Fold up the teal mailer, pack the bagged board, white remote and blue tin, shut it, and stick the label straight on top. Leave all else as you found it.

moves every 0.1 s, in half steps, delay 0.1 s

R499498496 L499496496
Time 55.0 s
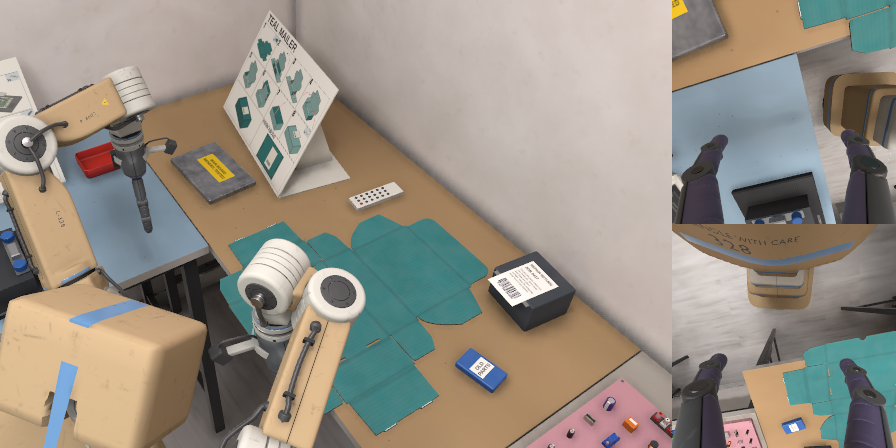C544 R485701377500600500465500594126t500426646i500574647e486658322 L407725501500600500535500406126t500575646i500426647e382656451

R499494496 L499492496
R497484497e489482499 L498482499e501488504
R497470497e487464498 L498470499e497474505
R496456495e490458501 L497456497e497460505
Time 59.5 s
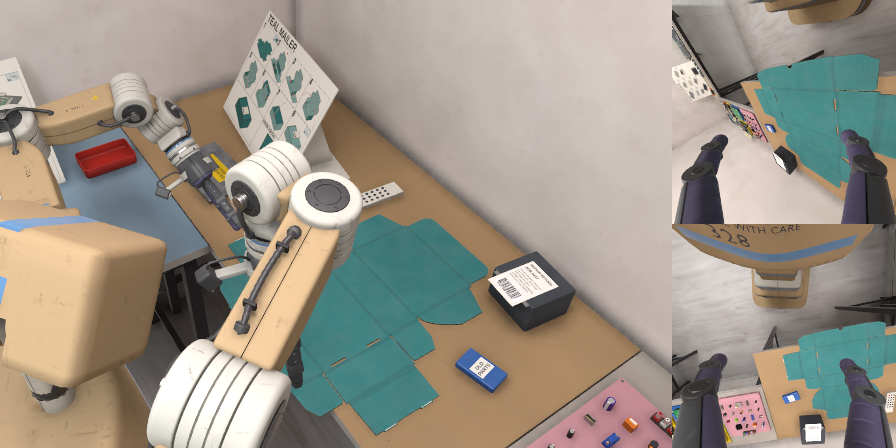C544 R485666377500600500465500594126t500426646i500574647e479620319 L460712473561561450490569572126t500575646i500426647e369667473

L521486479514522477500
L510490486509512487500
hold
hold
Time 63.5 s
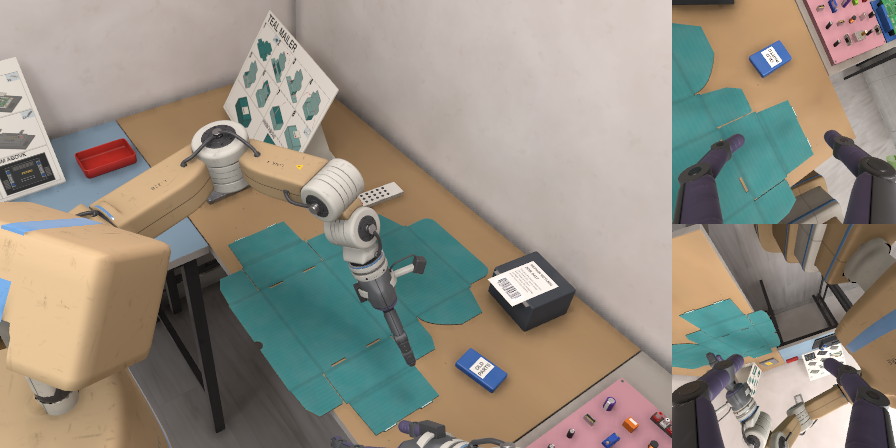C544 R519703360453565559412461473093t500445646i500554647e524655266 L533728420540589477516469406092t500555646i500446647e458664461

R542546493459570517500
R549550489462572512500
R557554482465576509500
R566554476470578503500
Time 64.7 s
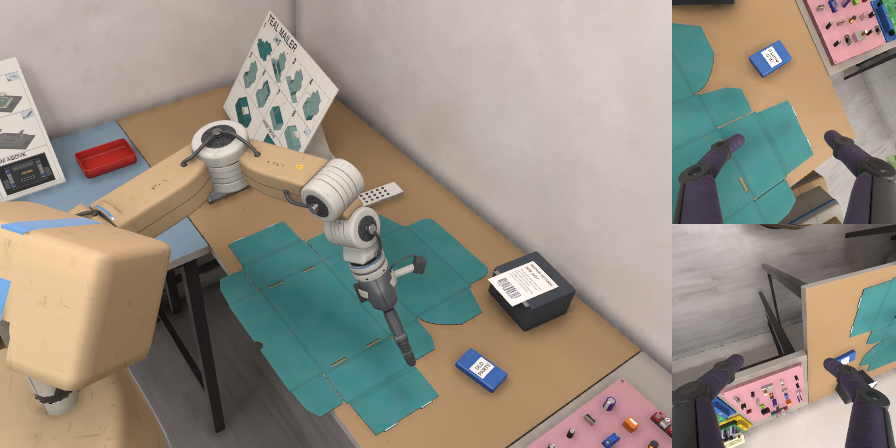C544 R555728345522589540463469588093t500445646i500554647e524657265 L533728420540589477516469406092t500555646i500446647e458664461

hold
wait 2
L496496499
R496496499
L496496499
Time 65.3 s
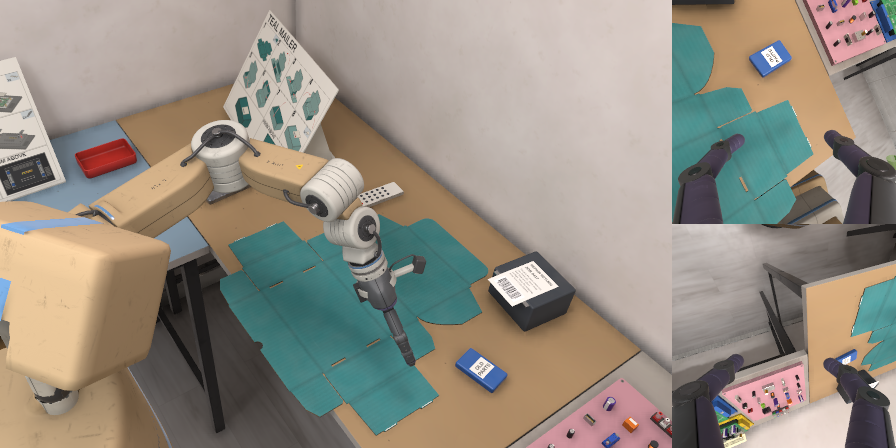C544 R555728345522589540464470588093t500445646i500554647e524657266 L533728420540589477516469406092t500555646i500446647e458664461

hold
L498496499
hold
B501505504
B503516514
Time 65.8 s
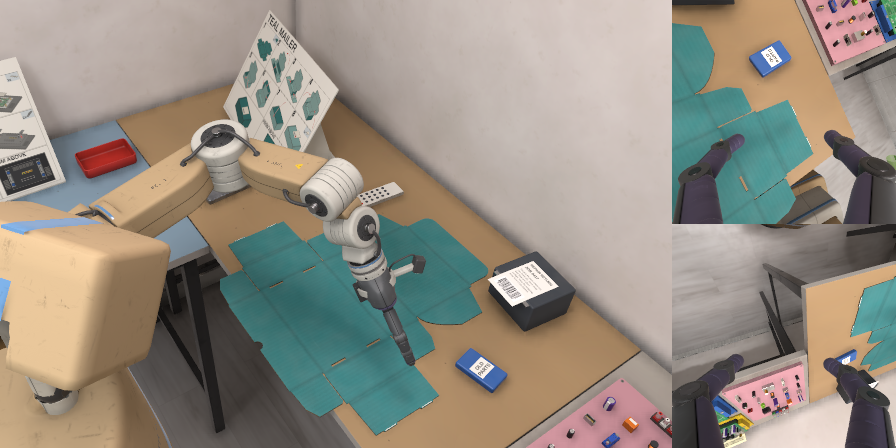C544 R555728345522589540464470588093t500445646i500554647e524657266 L533728420540589477516469406092t500555646i500446647e458664461

L495498504500500500500 B505530527
L495500510 B507542539
B509553548
L496498501 B509559554
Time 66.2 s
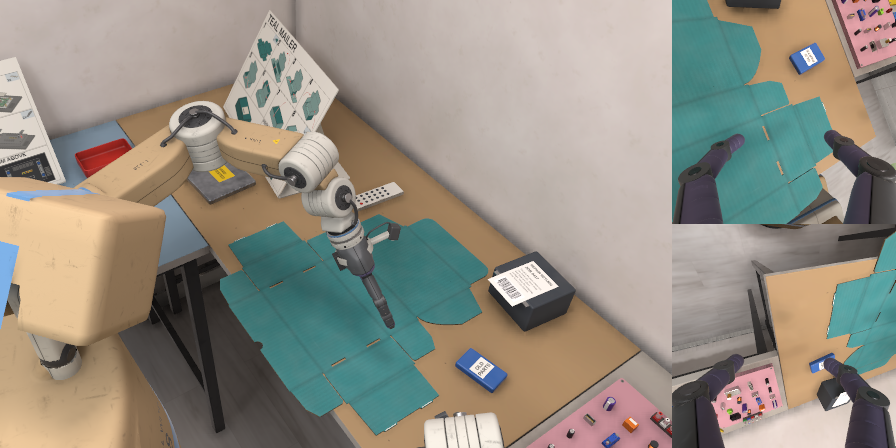C544 R551728371518589542456470584093t500445646i500554647e527657285 L523728444541589481524469408092t500555646i500446647e446664474

B509560555
B509559554
B509553548
B507544539
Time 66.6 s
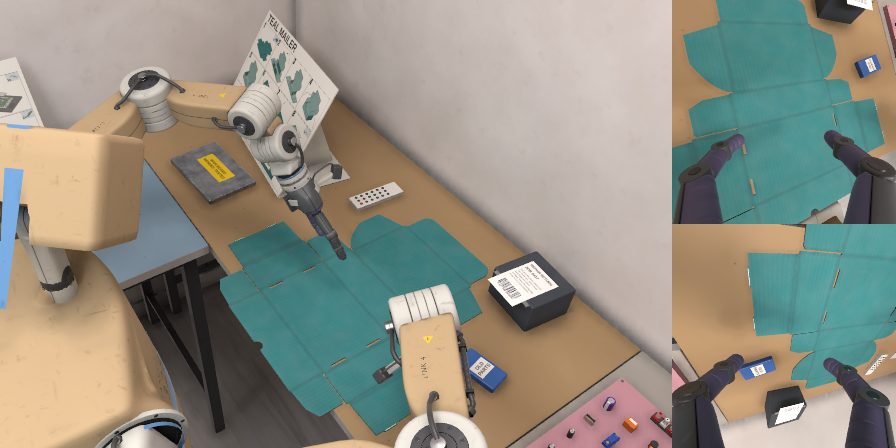C544 R539728415512589544443470577093t500445646i500554647e529657325 L500728482544589488538469413092t500555646i500446647e420664500

B505530528
B503515515
hold
hold
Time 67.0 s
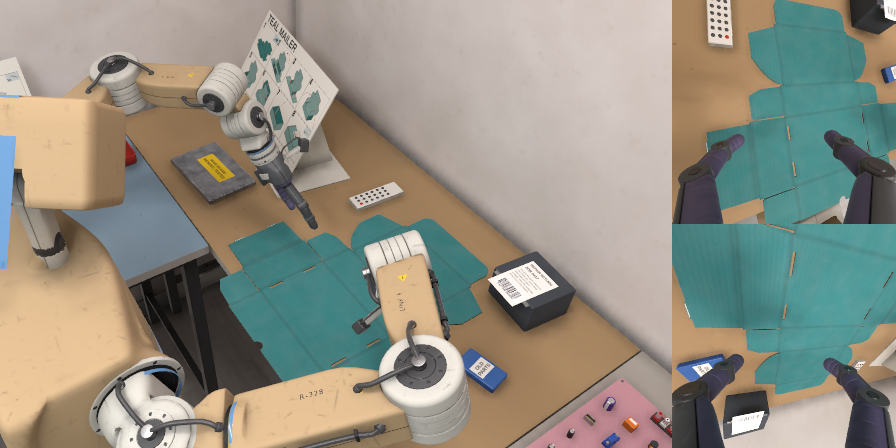C544 R532728433509589544438470573093t500445646i500554647e528657347 L488728498545589491544469416092t500555646i500446647e404664513

hold
R495496504
hold
hold
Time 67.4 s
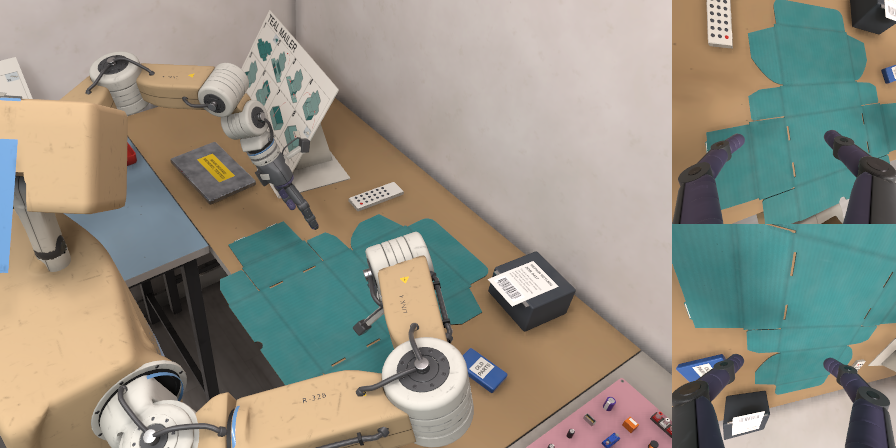C544 R532728433509589544438470573093t500445646i500554647e528657348 L488728498545589491544469416092t500555646i500446647e404664513

hold
R523540514 L523540514
R546576528 L546576526502500499500
R541566523 L539568524
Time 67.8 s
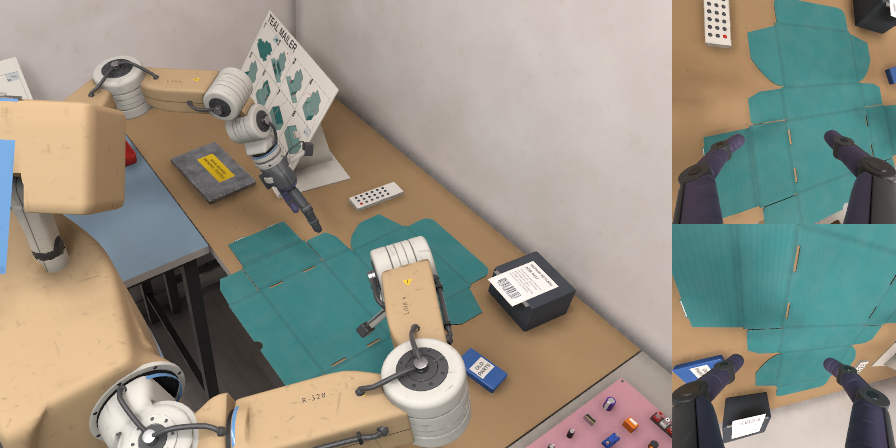C544 R535733435509589544438470573093t500445646i500554647e528659350 L491733500544589491544469416092t500555646i500446647e405665512

R517528509 L516528512
L501502502
hold
hold
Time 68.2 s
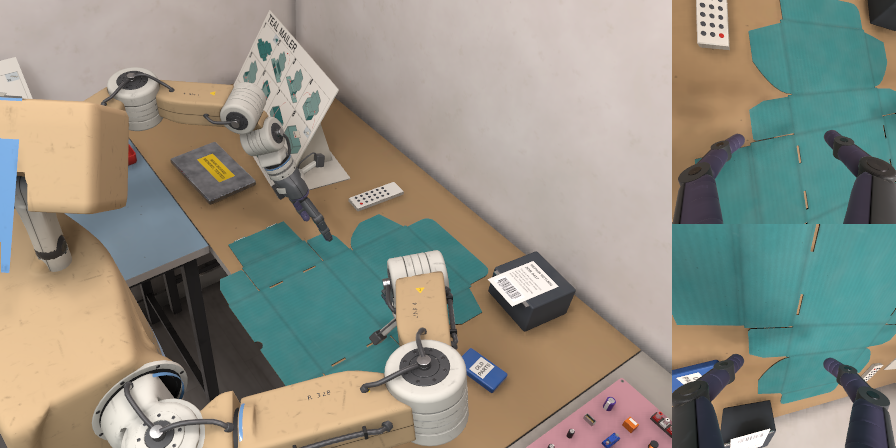C544 R539740437509589544438470573093t500445646i500554647e528664353 L495740502544589491544470415092t500555646i500446647e410670510

hold
hold
hold
hold
hold
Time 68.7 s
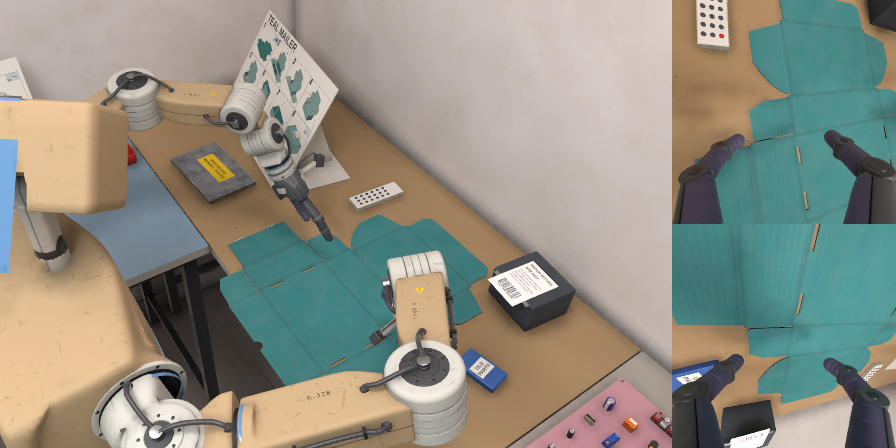C544 R539740437509589544438470573093t500445646i500554647e528664353 L495740502545589491544470415092t500555646i500446647e410670510

hold
R498512499 L496514499
R498528499 L496530499
R498536501 L496538499
R496534501 L496534499
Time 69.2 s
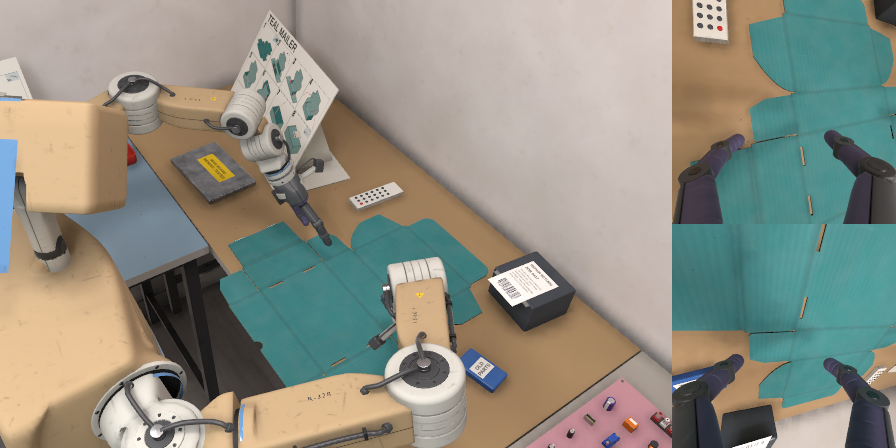C544 R539744437509589544438470573093t500445646i500554647e529666353 L495744502544589491544470415092t500555646i500446647e410672510

R496530499 L495530497
R495524497 L496524495
R493514498 L496514493
R489506497 L495504491
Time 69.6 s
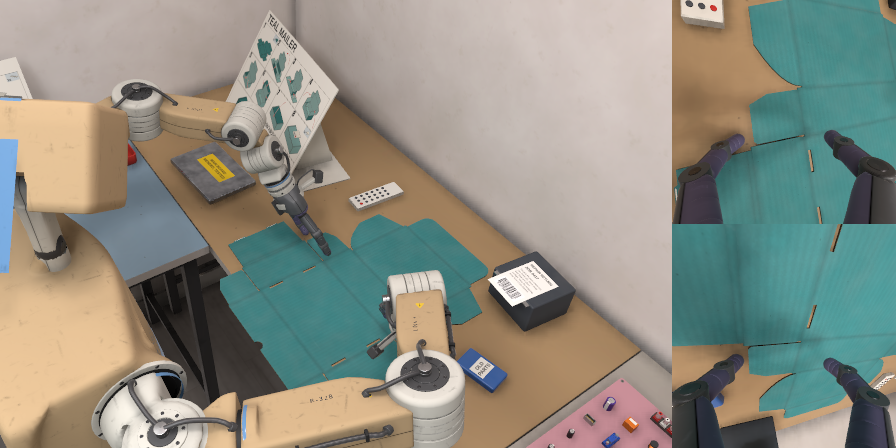C544 R539750437509589544438470573093t500445646i500554647e529670354 L495750502545589492544470415092t500555646i500446646e410676510

R485500498 L492504486
R478500496 L486504481
R477500492 L482504481
R478500490e501496498 L478504484
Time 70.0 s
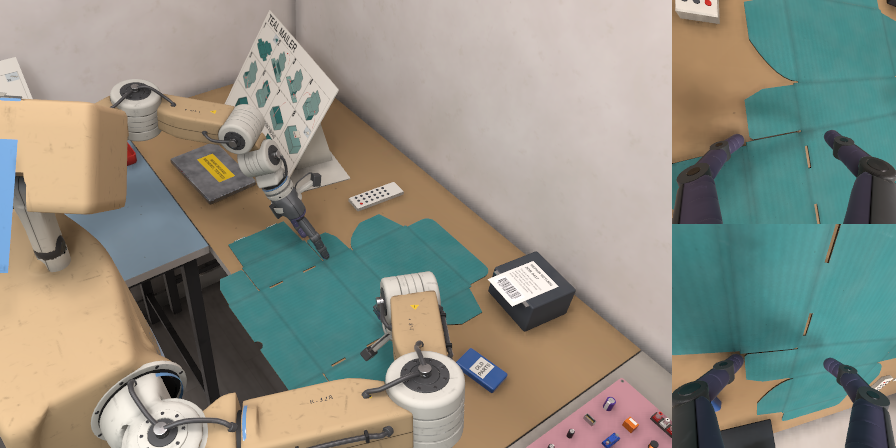C544 R536751437509589544438470573093t500445646i500554647e529671354 L494750499545589492544471415093t500555646i500446646e409676511

R479500487 L474502483i500500501
R479500487 L474502485
R482500489t500500501 L479502487
R487500491 L484502490
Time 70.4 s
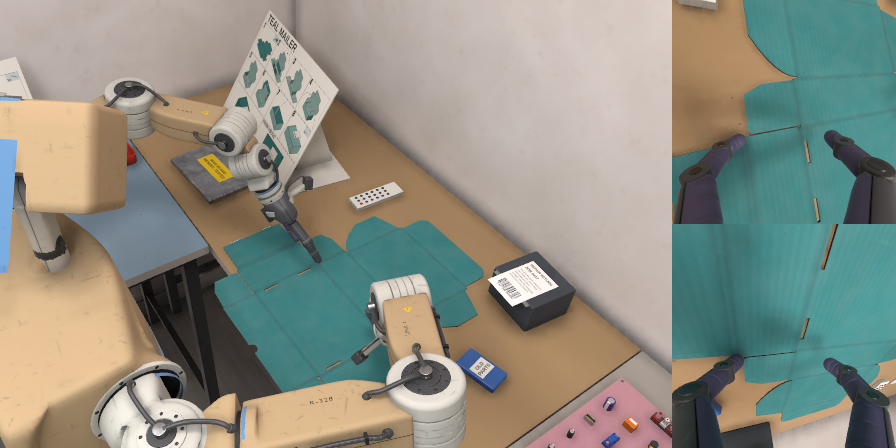C544 R532751435509589544438470572093t500445646i500554647e529670352 L489750496545589492544471415091t500555646i500447647e406677513

L488504493i500498501
L493504496
Li500497500
hold
L495502497
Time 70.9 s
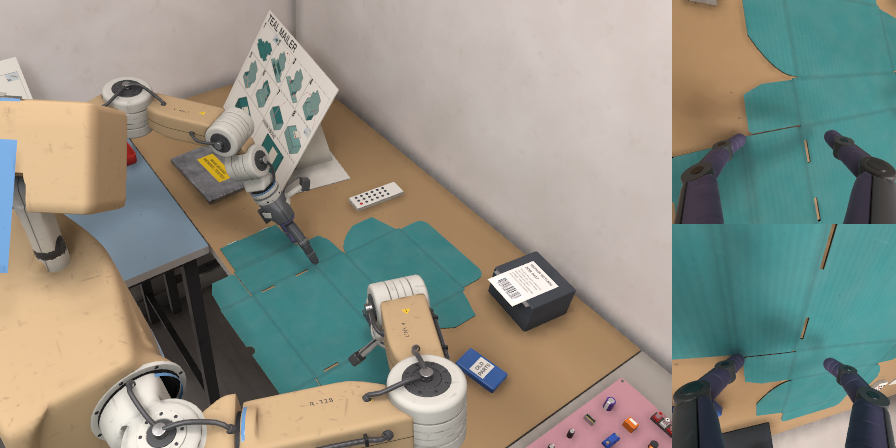C544 R531751434509589544438471573092t500446647i500554647e529670352 L488750496545589492544471415091t500555646i500447647e405677513

R498492499 L498496499i500496500
R500482500t500505499i500494500 L500484500t500493500i500504500
R507464502t500511499i500488500 L495466497t500487500i500510500
R511450501i500488500 L485450492
R514444498t500507500i500488500 L471444482t500493500i500511500
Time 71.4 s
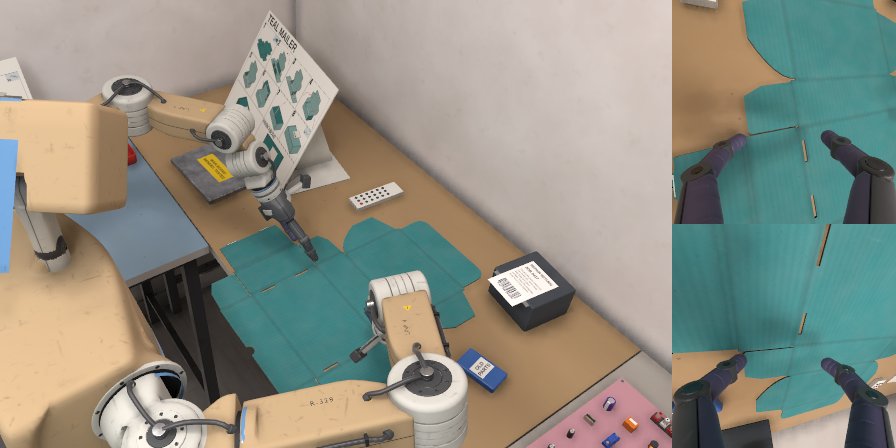C544 R532747435509589544438470573081t500451646i500549647e529668352 L488748496545589492544470415081t500548646i500450647e405675514

R517448495t500504500i500490500 L462450472t500497500i500504500
R517466495501500502500t500504500i500495500 L456468459496492501500t500497500i500505500
R516486497503500503500t500504500i500496500 L455486447492484500500t500501500i500508499
R516496497504502505500t500505500 L453496427485470500500t500492499i500520497
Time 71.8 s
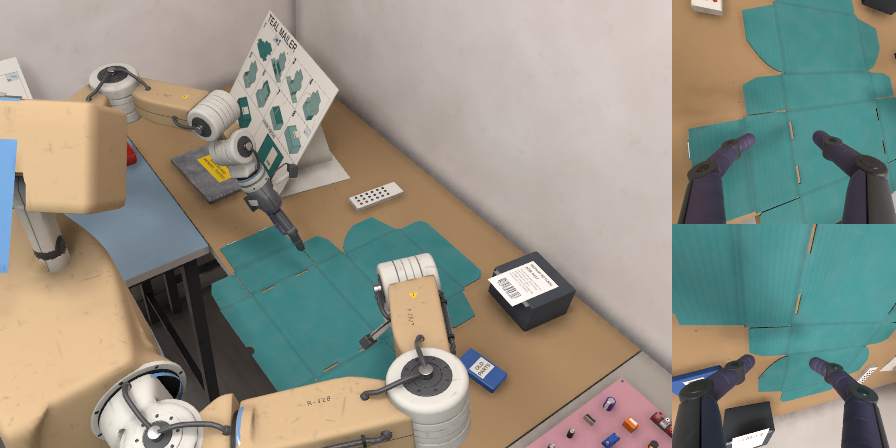C544 R536738434508589545438469572061t500459646i500537647e529664349 L480738489545589492547468418064t500541646i500460647e399671516

R513498496506502506500t500505500 L453498414482460501500t500495499i500506499
R513496496507502508500t500503500i500495500 L453498399477450501500t500499500i500495501e533494484
R515496495509502510500t500507499i500488498 L455500393475442499500
R516494497510504514500t500501500i500501500 L456502390471438501500e575452450
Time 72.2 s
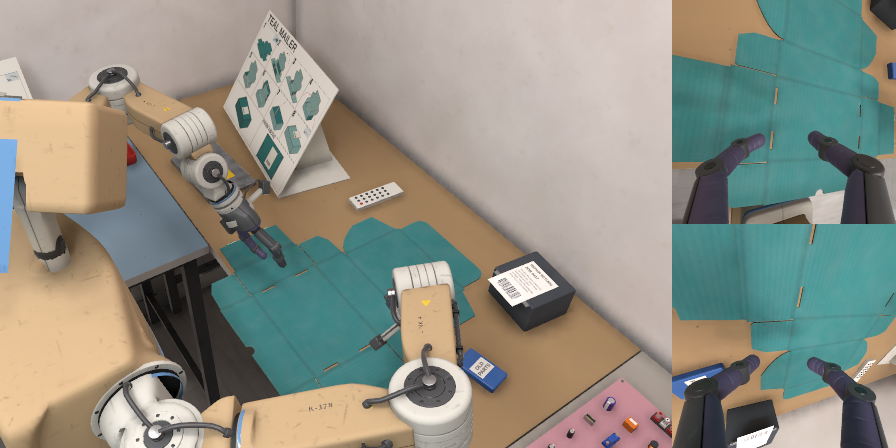C544 R539738434504587548441463572052t500465646i500533647e530666346 L471738471548587494569458441054t500537646i500466646e405670513

R516494497513504515500i500504500 L460504395471440501500e583426431
R515496495513504517500i500506501 L463504405475444501500e588420411
R517496495513504517500 L468508416477452501500e581434396
R518494497516504518500 L480510433482462501500e562460410
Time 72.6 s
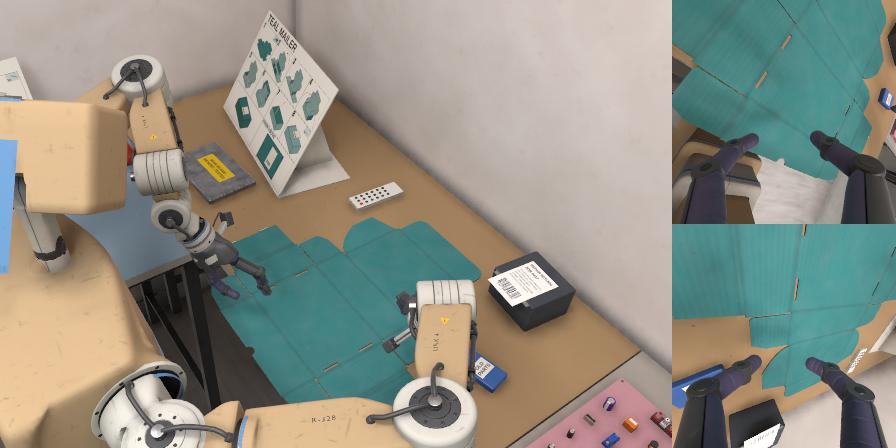C544 R543737434495583556448450570052t500466646i500534646e530669341 L463739450550586498585450482059t500538646i500463647e423654494

R515496495517504520500 L489514451488474502500
R514496498517504522500 L497524470
R516496497517506522500 L502534480498496501500
R516498497517506522500 L505544488
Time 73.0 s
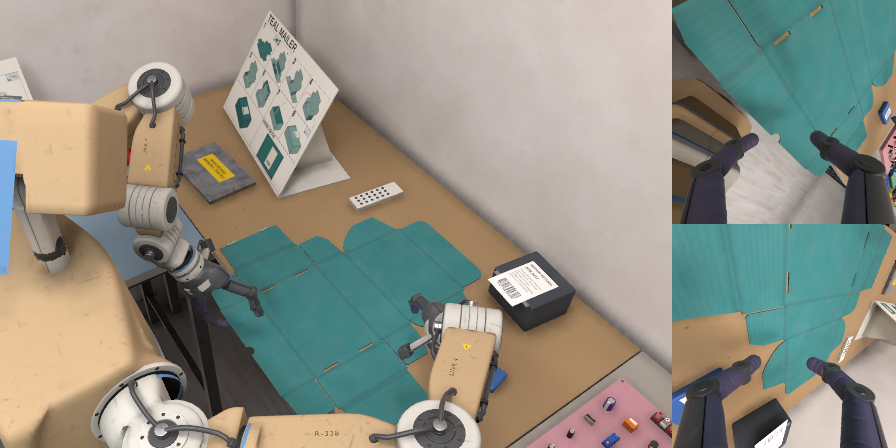C544 R546736433487575564457437565052t500466646i500534647e531673338 L461743441550587500587450499059t500538646i500463647e430654485

R515498495519506521500 L505548490
R515498493519506521500 L506540492
R515498493517504522500 L508530498
R515498495517504522500 L514516506
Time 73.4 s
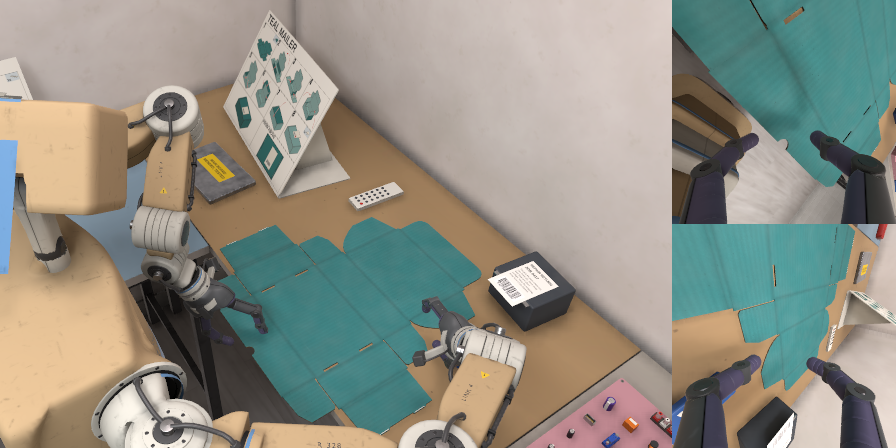C544 R550736432479564574472423558052t500465646i500534647e530679335 L463753439550587500587450499059t500538646i500463647e434663482

R513500496519506521500 L521504513
R511502496517506522500 L524498516
R511502495517504520500 L524496516
R511500496516504518500 L518490511
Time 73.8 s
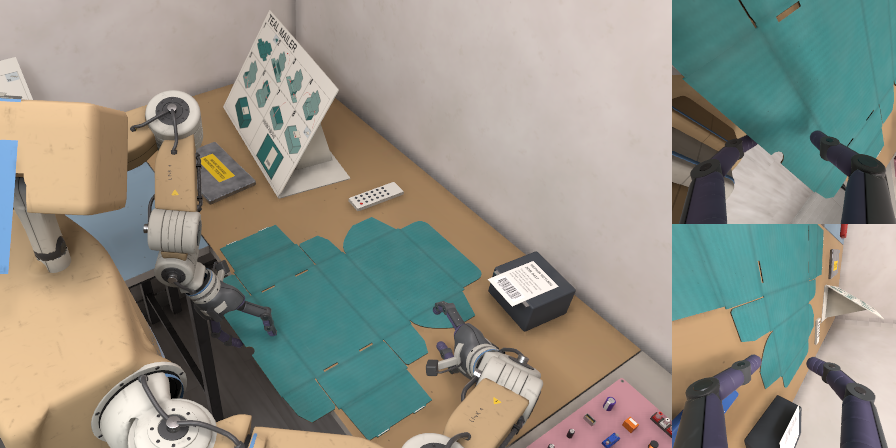C544 R554737432471548583489412547052t500465646i500534647e530686336 L469755441550587500587450499059t500538646i500463647e432667487

R510502497516504518500 L510480505
R507502496513504517500 L504466501
R507502496513504515500 L502454501i500500499
R506502498510504514500 L502444501
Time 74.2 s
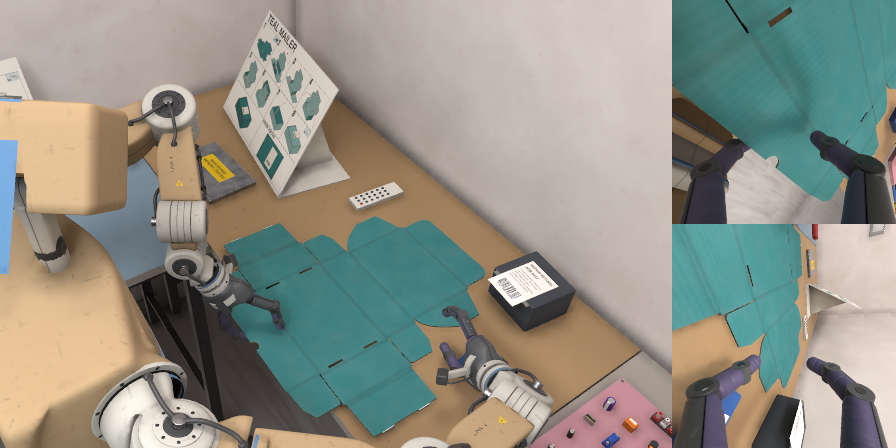C544 R556737431469537587500408539052t500465646i500534647e529690337 L471752442550587500587450499060t500538646i500462647e431664488

R504502501510504512500 L503438503
R502502499507502510500 L506432505e478448509
R499504498507502508500 L509422508i500501500e471440509
R499502502506500505500 L509416508
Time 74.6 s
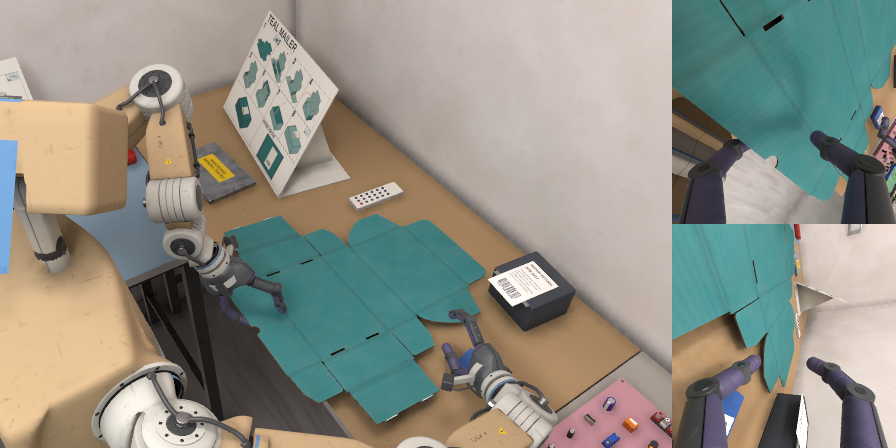C544 R558738431467528590509406532052t500465646i500534647e528695340 L472739443550586500586450499060t500538646i500462646e428654489

R496502507502498501500 L509418508
R491504511502496499500 L506426506
R486504517 L506442505
R483504520501496498500 L503462503
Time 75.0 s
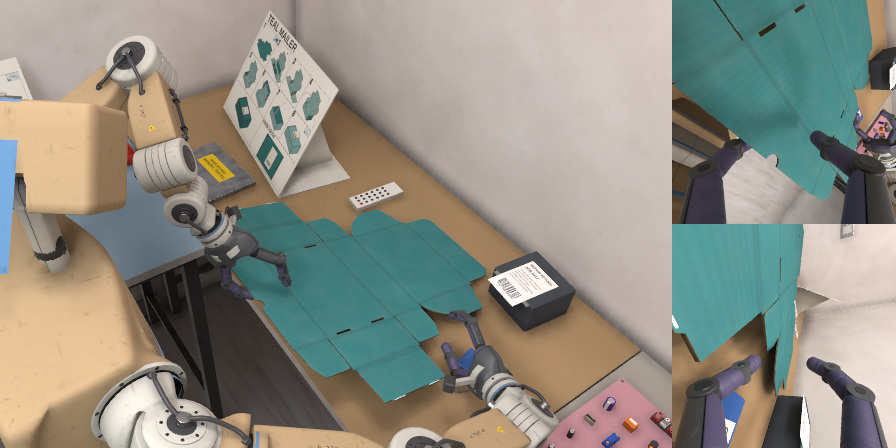C544 R558740432466525591511405530052t500465646i500534647e527696344 L475723445550586500586450499060t500538646i500462646e421643490

R478502525501494498500 L501480502
R468500539504492493500 Li500501501
R458498553505490490500
R450498561507486488500
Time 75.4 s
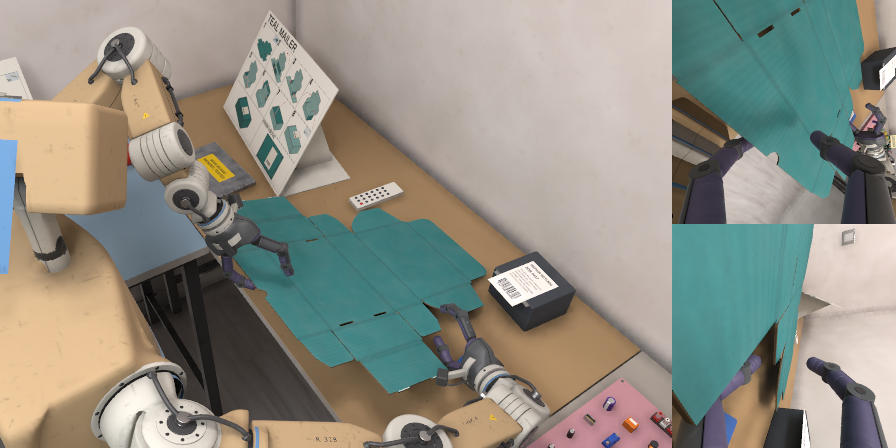C544 R554741438462524590507404529052t500465646i500534647e527698349 L476718445550587500587450499060t500538646i500462646e419640490

R448498564506486486500
R452498561506486486500
R458496548505490488500
R471496530504494493500 Li500501499
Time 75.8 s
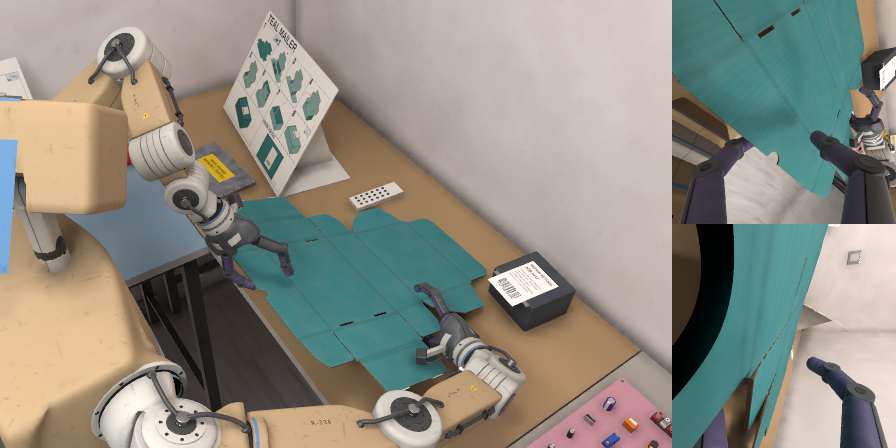C544 R544741451456524586496403524052t500465646i500534647e524698360 L475718445550587500587450499060t500538646i500462647e419640490

R485496513
hold
R494496500
hold
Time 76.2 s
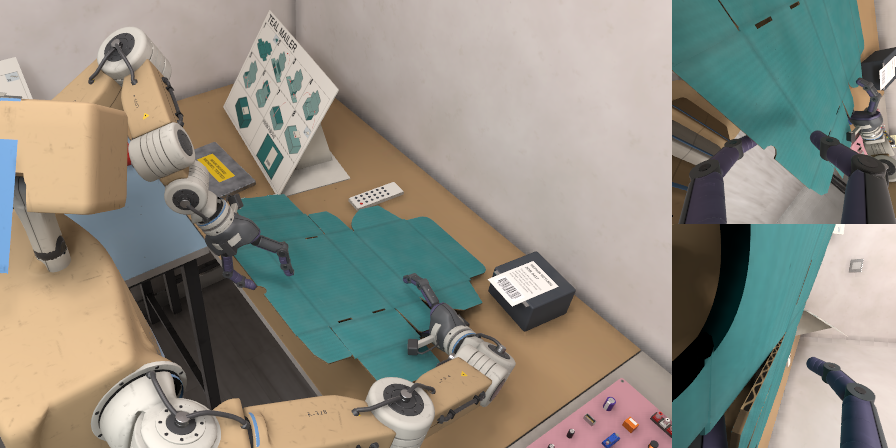C544 R541741455454524586492403522052t500465646i500534647e523699363 L475718445550587500587450499059t500538646i500463646e419640490

hold
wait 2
R494494500
R492494500 L496496501
hold
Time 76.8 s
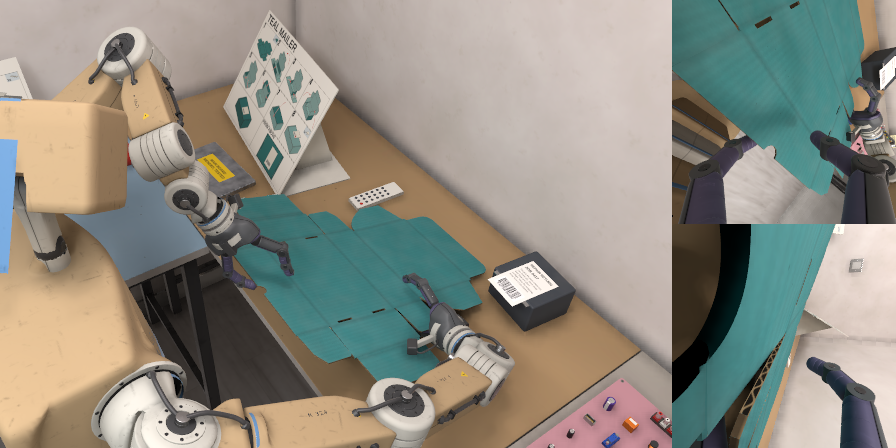C544 R541741455454524586492403522052t500465646i500534647e523699363 L475718445550587500587450499059t500538646i500463646e419640490

L496498501
hold
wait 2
L496510501498496499500
L494528502494490500500
